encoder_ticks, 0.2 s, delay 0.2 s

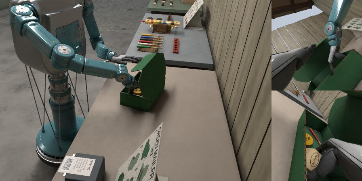R joints 73 15 -90 54 90 -36 -26, 597 -43 16, 1 1 -100, 55 84 1, 85, tips 15 -3 124, 21 93 126, 4 100 125. L joints 12 16 -45 111 -52 -41 64, 506 42 120, 74 -15 -66, -64 14 -75, 29, tips 56 -104 74, 27 -144 97, 2 -151 104. Torso joints 308. Base. Camera 1067 -1066 777, -36 77 -53, 90 44 3
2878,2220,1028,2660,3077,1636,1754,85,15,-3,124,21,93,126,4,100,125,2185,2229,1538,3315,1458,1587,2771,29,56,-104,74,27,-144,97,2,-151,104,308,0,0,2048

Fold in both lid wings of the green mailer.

2885,2225,1024,2673,3069,1629,1771,84,15,-1,125,21,97,126,4,97,125,2132,2290,1583,3496,1638,1504,2779,29,56,-104,74,27,-143,98,4,-153,102,308,0,0,2048
